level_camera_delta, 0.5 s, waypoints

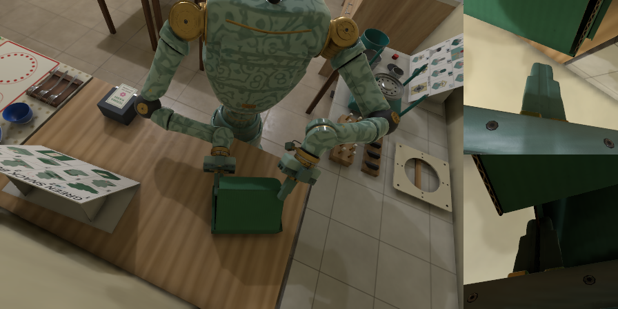R 37 711 215, -3 4 -100, 100 -5 -3, 2. L 227 623 183, -36 69 -63, 93 30 -21, 0. Base. Camera 1587, 10 89 45, 99 -12 0

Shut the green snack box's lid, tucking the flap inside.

R500500500500500499498 L425528481515518523500 B500500500
